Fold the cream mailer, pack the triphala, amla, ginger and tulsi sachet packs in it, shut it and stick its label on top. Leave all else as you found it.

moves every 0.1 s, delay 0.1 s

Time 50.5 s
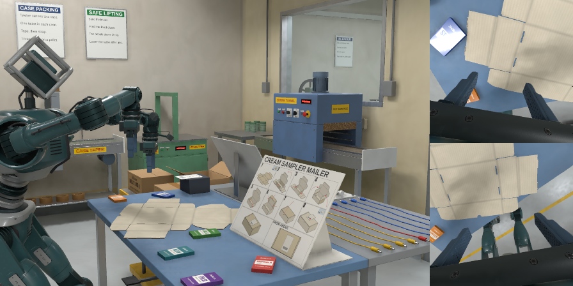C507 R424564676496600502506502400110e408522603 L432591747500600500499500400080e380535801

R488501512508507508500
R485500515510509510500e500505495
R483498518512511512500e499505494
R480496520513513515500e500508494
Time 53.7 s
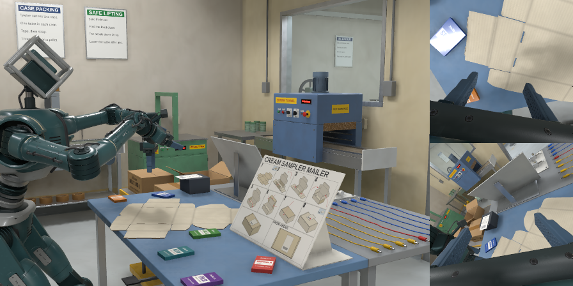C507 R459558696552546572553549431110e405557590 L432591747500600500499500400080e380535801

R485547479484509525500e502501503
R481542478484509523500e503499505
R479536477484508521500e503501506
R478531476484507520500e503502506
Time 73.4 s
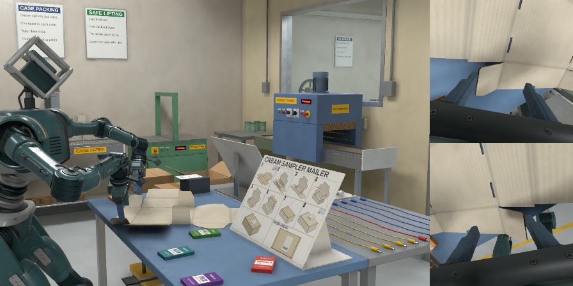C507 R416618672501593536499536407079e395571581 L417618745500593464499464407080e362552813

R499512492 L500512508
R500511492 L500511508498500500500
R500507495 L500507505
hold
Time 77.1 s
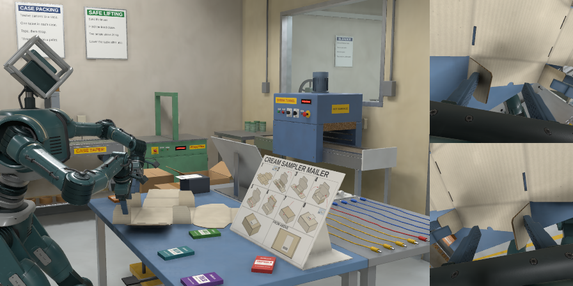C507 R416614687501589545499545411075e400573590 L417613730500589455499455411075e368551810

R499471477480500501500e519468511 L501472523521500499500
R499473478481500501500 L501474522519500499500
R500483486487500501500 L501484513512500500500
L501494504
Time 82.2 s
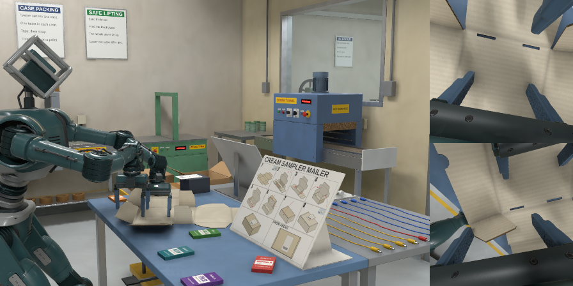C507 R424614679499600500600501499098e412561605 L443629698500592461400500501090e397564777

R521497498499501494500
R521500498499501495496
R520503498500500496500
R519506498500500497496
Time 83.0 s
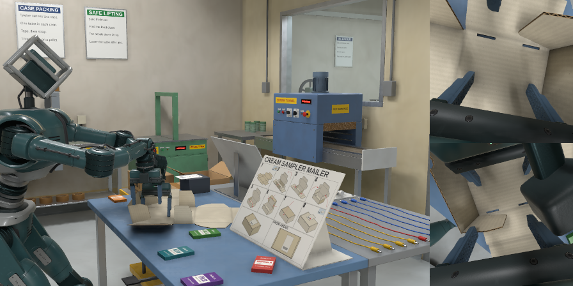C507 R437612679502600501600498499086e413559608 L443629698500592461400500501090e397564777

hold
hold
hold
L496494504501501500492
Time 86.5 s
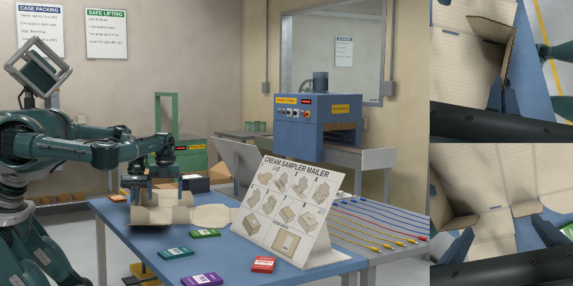C507 R459606678500600500600500499099e416554619 L422620699500593462400501501003e392558787

R520533499
R509540499
R502538500
R495524501
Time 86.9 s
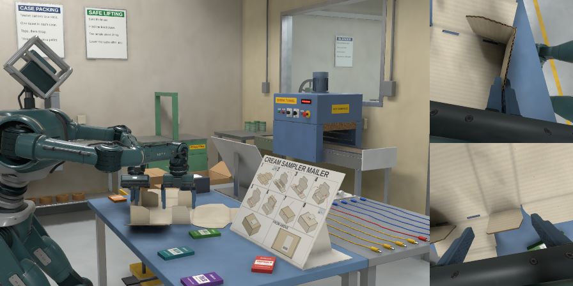C507 R467620678500600500600500499099e415561624 L422620699500593462400501501003e392558787

R491508500500500500500
R492499500 L500510500
R495497500
R493494501e500494494
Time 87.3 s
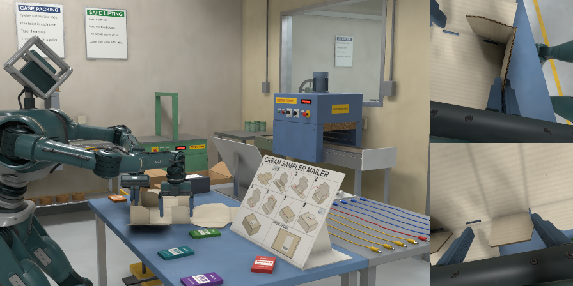C507 R464623678501600500600499499100e415562621 L422620699500593462400501501003e392558787

R490492501
R487491501
R486490501
R484491502
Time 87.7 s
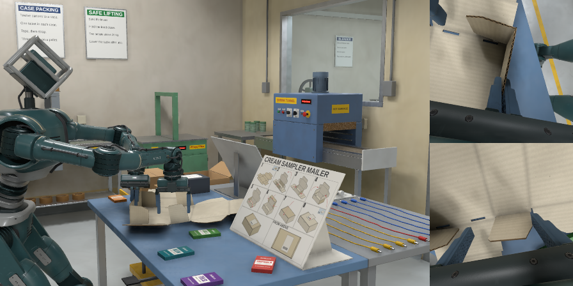C507 R461618678502600500600498499101e415559618 L421620699500593462400500502003e392558787

R481493501500500503496
R480494501500500505500
R480496502500500507494
R480498502500500507500
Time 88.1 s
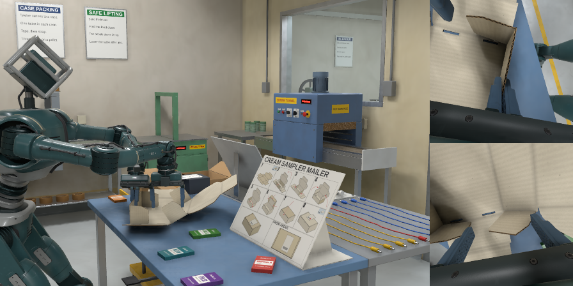C507 R454613678501600500600499498094e414558614 L421620699500593462400500502003e392558787

R480501501500500506495
R481504501500499505500
R482507501500499505497
R483510501500500504500
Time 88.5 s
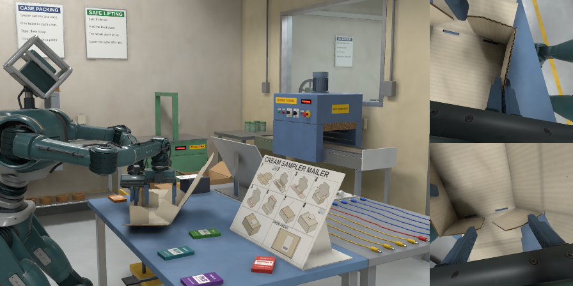C507 R447611679499600501600501499087e414558612 L421620699500593462400501502003e392558787

R484512500500500502500
R487512500500500501500
R491512499499500502495
R495511499499500502500
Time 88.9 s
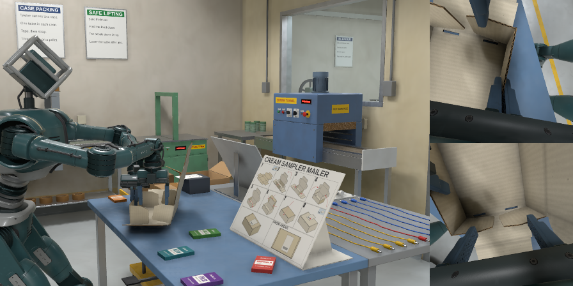C507 R442612679501600501600499498082e413559610 L421620699500593462400501502003e392558787

R497511499500500501500
hold
hold
L501505500500500501510
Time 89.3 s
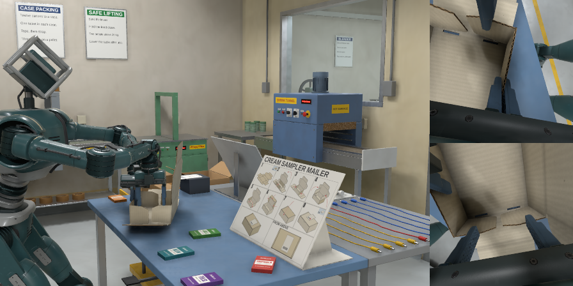C507 R441613679503600501600497498081e413560609 L421620699500593462400501502003e392558787

L500501500500500501519
L500500500
hold
hold
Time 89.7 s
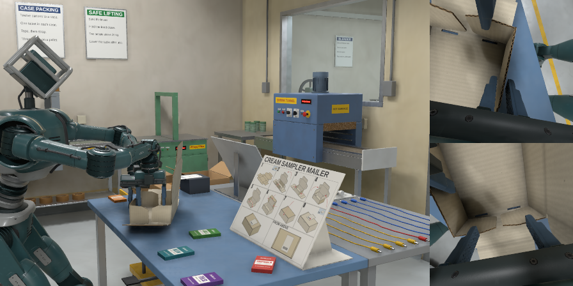C507 R441613679502600501600498498081e413560609 L421620699499593462400500502022e392558787

L501498501
L501485507
L502471514500499500500
L503464519501497501503e491480516
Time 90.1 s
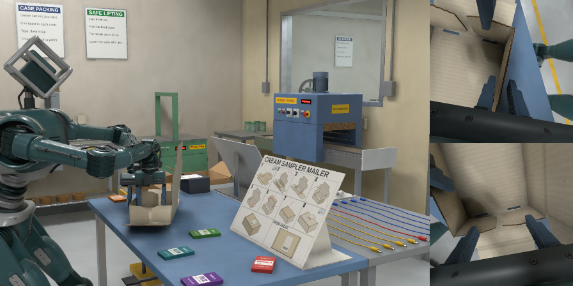C507 R441613679502600501600498498081e413560609 L421615701500593462400500502022e390555790

L503465525501494502500e488477518
L506476537503485505497
L508489548505475509490
L509494552505470511500
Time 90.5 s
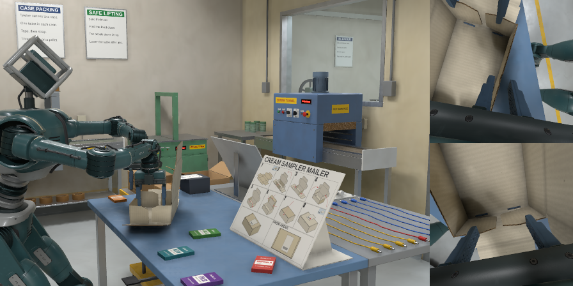C507 R441613679502600501600498498081e413560609 L422602715501594465401495484018e382548800

L510496552505469511496
L512499552505469510500
L514500552505468510500
L518503552504468510500e485495511
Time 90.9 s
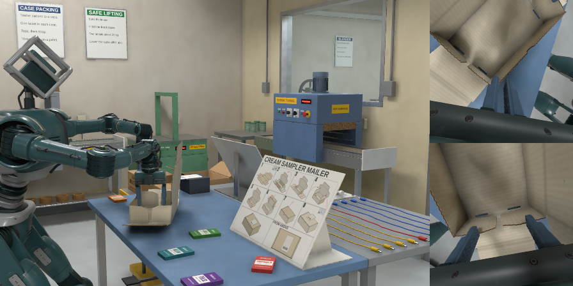C507 R441613679502600501600498498081e413560609 L426601739501596472422483440011e372546808

L521506552504468509496e489496508
L523508552504468508500e492500506
L525509553503469508495e496502504
L525513552501470508500e500502501
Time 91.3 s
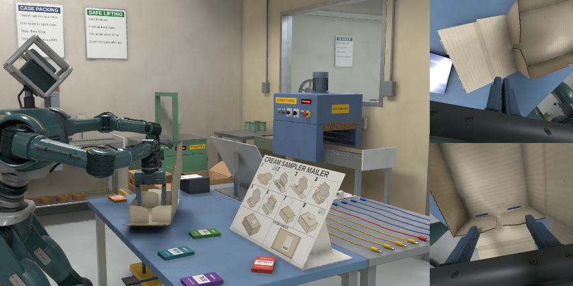C507 R441613679502600501600498498081e413559609 L434603762501597477463479410000e368546810

L523519549499472507500
L515533537494482505500
L508544523491492503500
L503541510493498501500
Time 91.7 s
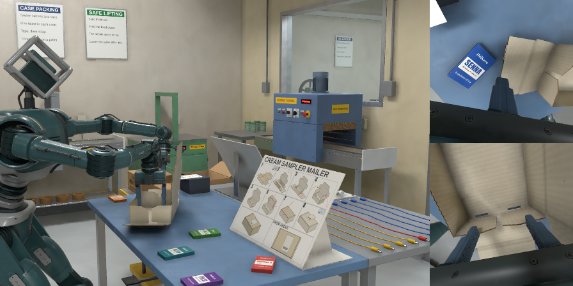C507 R441613679502600501600498498081e413560609 L441614781499596470498470405000e369551810

L502530500
L501517498
hold
hold
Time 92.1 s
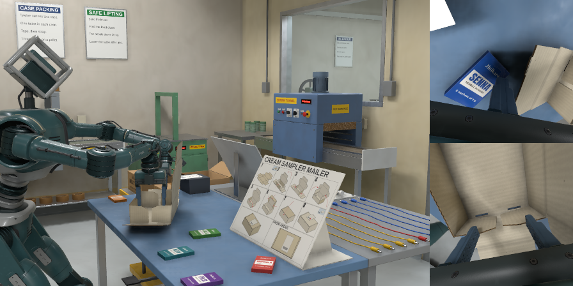C507 R441613679502600501600498498081e413560609 L441625782500594466499466406000e369555809

hold
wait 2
L502501499
hold
hold
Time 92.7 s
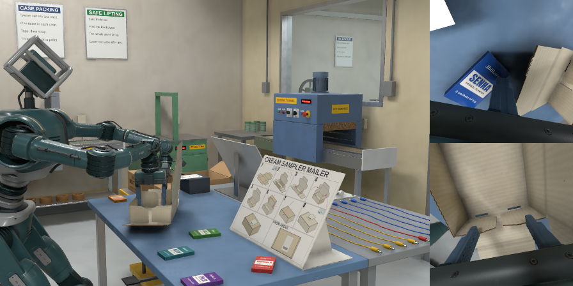C507 R441613679502600501600498498081e413560609 L441625782500594466499466406000e370555809

hold
L501502491499500500500
L500501484498500500500
L500494486498500500500e502494500
L501486491497500500500e501491501
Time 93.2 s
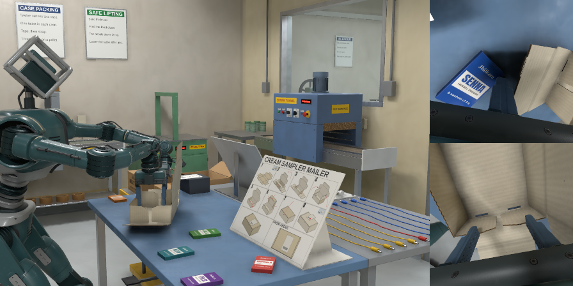C507 R441613679502600501600498498081e413560609 L441624778500594465498465406000e370554809

L501479490496500500500e498494502
L500476487495500501510
L500474482493500501507
L500474479492500501519
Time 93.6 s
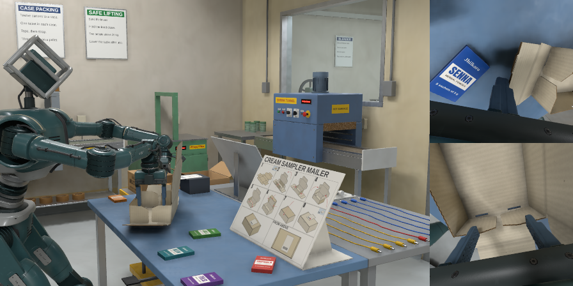C507 R441613679502600501600498498081e413559609 L441615773500591459499459409006e369552809

L501476479493500500500
L500480479495500500532
L500483477497500501500
L500487475499500501530
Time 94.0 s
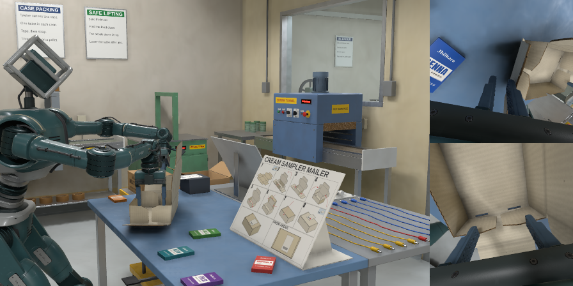C507 R441613679502600501600498498081e413559609 L441604764500587451499451413028e370550809

L500491473
L500495472500500500518e508495495
L500498470e509495494
Re500502501 L500501469500500500497
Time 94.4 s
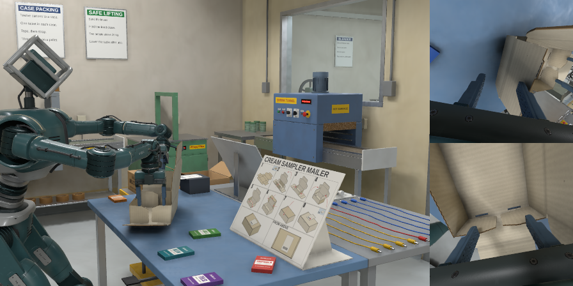C507 R441613679502600501600498498081e413560609 L441600751500587450499450413059e373548807

L500507470
L500513472
L499517478
L500519485
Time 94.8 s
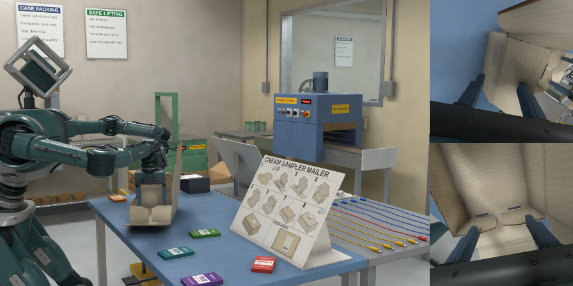C507 R441613679502600501600498498081e413559609 L441603739500587450499450413056e377550804

L500519490503500500500
L500518494506500500497
L501516496510500500500
L501516499513500500494
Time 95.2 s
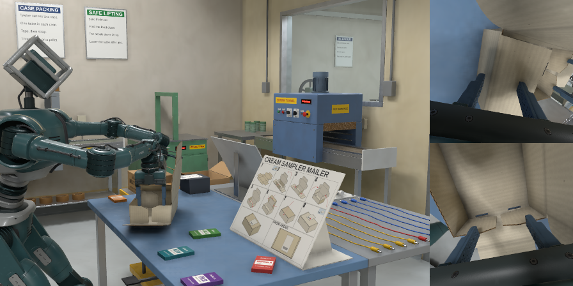C507 R441613679502600501600498498081e413559609 L441610734500589455499455411054e381551801

L501514501515501500500
L501513502516500500500
L501512501517500500500
L501512501517500500495
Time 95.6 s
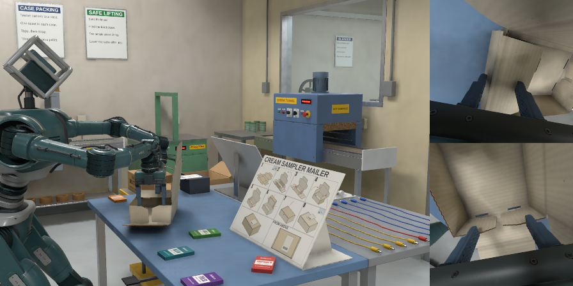C507 R441613679502600501600498498081e413559609 L441616734500597476499476403050e387548795

L501513502516500500500e515492482
L501515502515500499496
L501516502510500500500
L501516503503500500495
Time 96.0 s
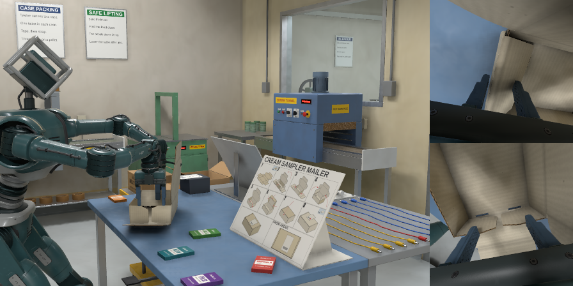C507 R441613679501600501600499498081e413559609 L441621734501600499499499400041e392547788

L501516504
L500515504500500501492
L501512504
L501510505501500500492
